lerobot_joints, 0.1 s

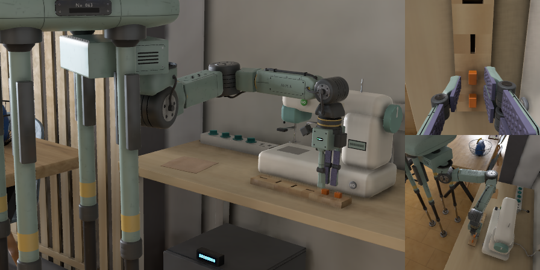R joints -32 94 88 109 -95 -91 -4, 663 -182 59, 0 0 -100, 96 30 0, 30. Torso joints 601. Base. Camera -487 -1468 589, 49 84 -24, 86 -51 1
{"j1.pos": -32.1, "j2.pos": 94.0, "j3.pos": 87.6, "j4.pos": 109.2, "j5.pos": -94.5, "j6.pos": -91.1, "j7.pos": -4.5, "grip.pos": 25, "t1.pos": 601.3, "forward.pos": 0.0, "left.pos": 0.0, "turn_left.pos": 0.0}

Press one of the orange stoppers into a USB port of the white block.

{"j1.pos": -32.3, "j2.pos": 93.5, "j3.pos": 88.0, "j4.pos": 109.4, "j5.pos": -94.0, "j6.pos": -90.8, "j7.pos": -3.4, "grip.pos": 25, "t1.pos": 601.2, "forward.pos": 0.0, "left.pos": 0.0, "turn_left.pos": 0.0}
